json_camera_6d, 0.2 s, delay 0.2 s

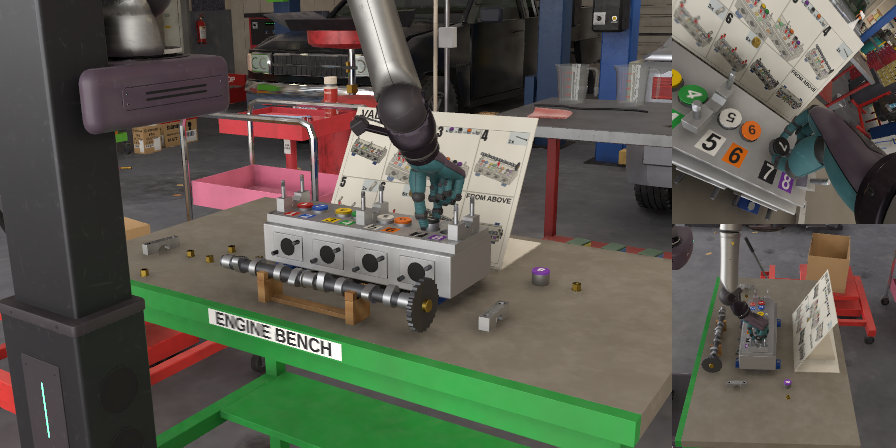R 162 -8 1387, 3 96 27, 59 -23 77, 14, tips 15 27 124, 16 68 125, 7 45 62, -10 43 56, -22 42 51. Base. Camera 499, -3 -96 -27
{"arm": {"position": [0.162, -0.008, 1.387], "rotation": [-0.808, -0.138, 0.573, 0.589, -0.233, 0.774], "gripper": 0.014, "thumb": [0.015, 0.027, 0.124], "index": [0.016, 0.068, 0.125], "middle": [0.007, 0.045, 0.062], "ring": [-0.010, 0.043, 0.056], "little": [-0.022, 0.042, 0.051]}, "base": [0.000, 0.000, 0.000]}

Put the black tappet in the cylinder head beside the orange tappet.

{"arm": {"position": [0.162, -0.006, 1.388], "rotation": [-0.808, -0.138, 0.573, 0.589, -0.233, 0.774], "gripper": 0.000, "thumb": [0.016, 0.035, 0.122], "index": [0.016, 0.060, 0.124], "middle": [0.007, 0.046, 0.062], "ring": [-0.011, 0.043, 0.056], "little": [-0.022, 0.042, 0.051]}, "base": [0.000, 0.000, 0.000]}
